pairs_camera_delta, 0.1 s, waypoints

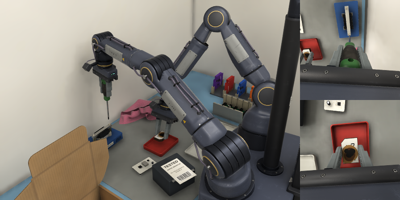R 50 147 1457, -15 94 29, -77 -30 56, 36. L -184 -34 1422, -2 85 53, -67 -41 63, 31. Base. Camera 939, -5 -86 -52

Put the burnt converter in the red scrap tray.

R: position x=-3 y=+11 z=+8 rotation rx=+0.0 ry=+0.0 rz=-0.1 grip=-36 | L: position x=+0 y=+0 z=+0 grip=-31 | base forward=+0 left=-1 turn_left=+0.0
